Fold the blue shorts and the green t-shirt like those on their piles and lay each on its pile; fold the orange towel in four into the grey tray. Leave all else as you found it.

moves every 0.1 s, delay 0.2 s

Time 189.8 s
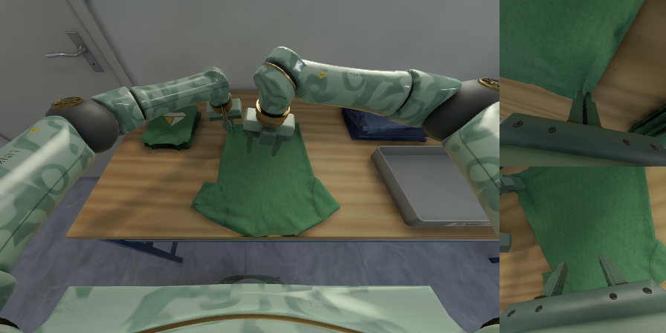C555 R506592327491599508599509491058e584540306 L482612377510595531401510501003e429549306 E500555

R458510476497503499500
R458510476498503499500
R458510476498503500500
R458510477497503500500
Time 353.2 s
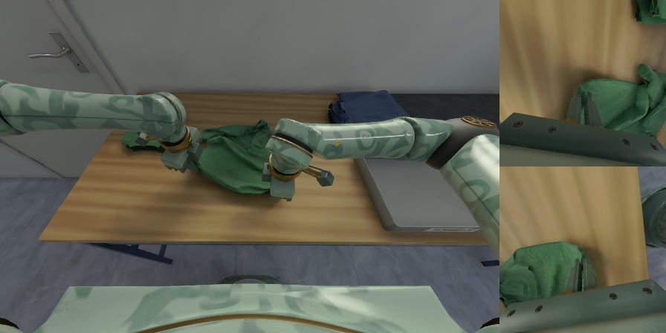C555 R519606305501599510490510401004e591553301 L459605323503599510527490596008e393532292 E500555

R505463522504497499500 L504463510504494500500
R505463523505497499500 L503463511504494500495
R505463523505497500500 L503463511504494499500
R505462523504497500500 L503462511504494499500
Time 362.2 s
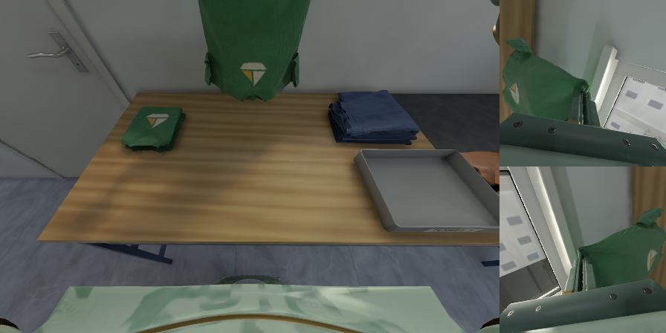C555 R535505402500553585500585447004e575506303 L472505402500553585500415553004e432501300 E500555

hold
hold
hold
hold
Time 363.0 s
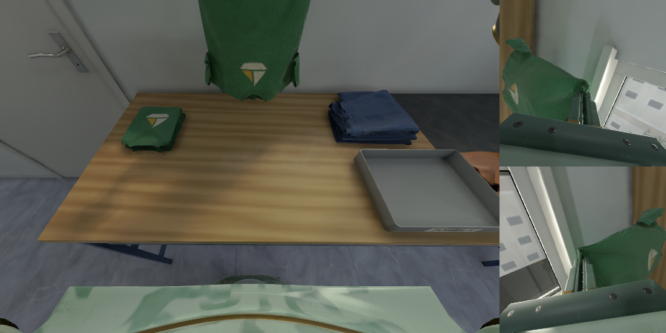C555 R535504402500553585500585447004e574506303 L472505402500553585500415553004e432501300 E500555

hold
hold
hold
hold
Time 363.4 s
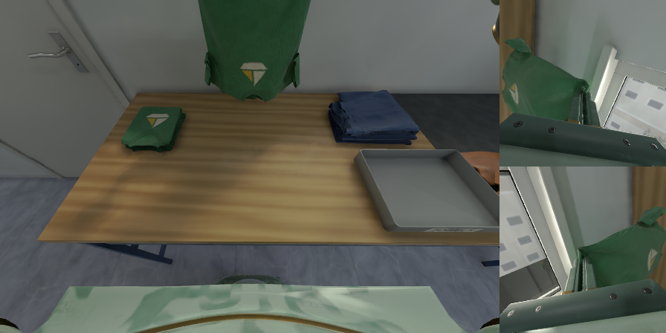C555 R535504402500553585500585447004e574506303 L472505402500553585500415553004e432501300 E500555

hold
hold
hold
hold
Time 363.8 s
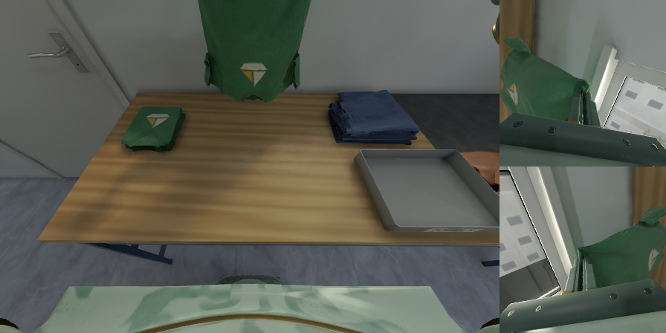C555 R535504402500553585500585447004e574506303 L472505402500553585500415553004e432501300 E500555

hold
R500509494498500500500 L500509494499500500500
R500519490497500500500 L500518490498500500500
R501523488497500500500 L499523488497500500500
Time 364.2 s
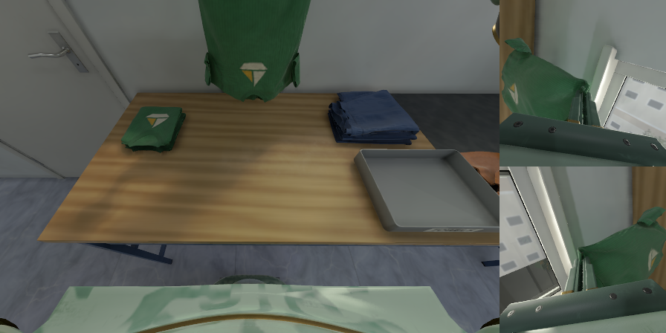C555 R535505402500553585500585447004e574506303 L472505402500553585500415553004e432501300 E500555

R500523487496500500500 L500523487496500500500
R500520483495500500500 L500520483495500500500e486500497
R500517479495500500500 L499516479494500500500
R500515477494500500500 L499514477494500500500
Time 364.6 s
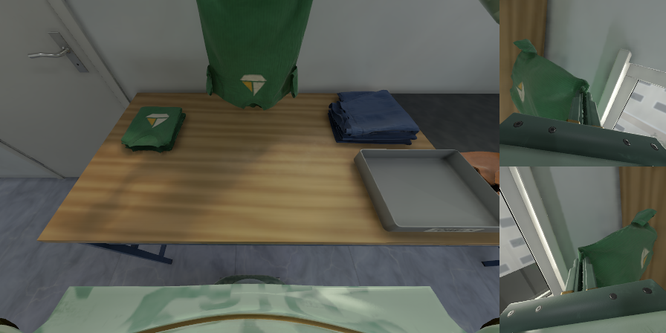C555 R535514397500557582500582443004e580510302 L472515397500557582500418557004e426503300 E500555

R500515478494500500500 L500514477494500500500
R500515478494500500500 L500515478494500500500
R500515478494500500500 L500514478494500500500
R500512477494500500500 L500511477494500500500
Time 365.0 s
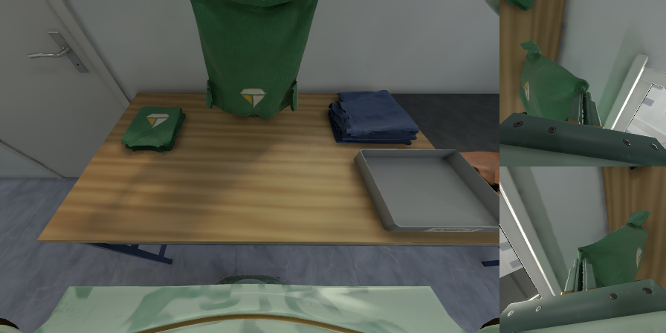C555 R535521388500563577500577437004e586511301 L471522388500564577500423564004e420502298 E500555

R500509476494500500500 L500509476494500501500
R500508476494500500500 L500508476494500501500
R501508476493500500500 L500509476494500500500
R500508476493500500500 L499508477494500500500
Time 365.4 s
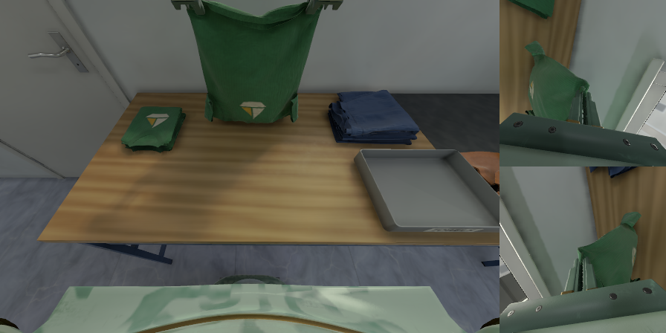C555 R535526378500570572500572430004e591511299 L472527378500570572500428570004e415501296 E500555

R500508476494500499500 L500508476494500500500
R500508476494500499500 L500508476493500500500
R500508477494500500500 L500508477494500500500e495493494
R500505486 L500504486496500500500
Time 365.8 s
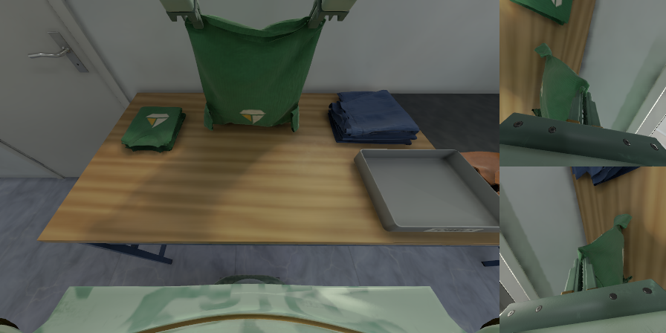C555 R535530368500576565500565424004e595510298 L472530368500576565500435576004e412500294 E500555

R500501495498500500500 L500501494
hold
hold
hold
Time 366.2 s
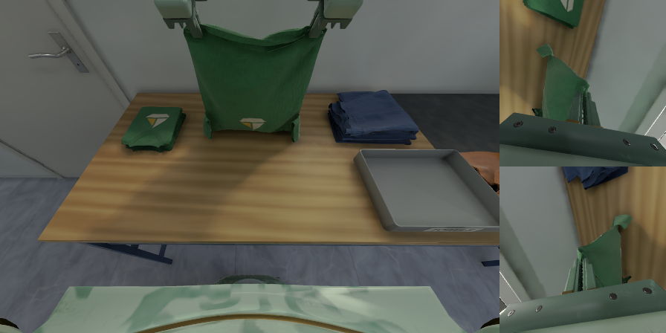C555 R535532364500579562500562421004e596510297 L471532363500579562500438579004e410498292 E500555

hold
hold
hold
hold
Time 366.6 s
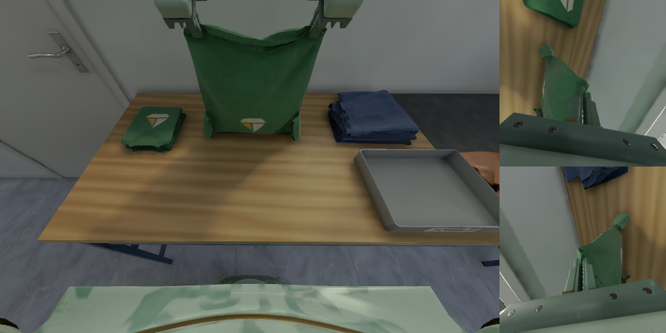C555 R535532364500579562500562421004e596510297 L471532363500579562500438579004e410498292 E500555

hold
hold
hold
hold
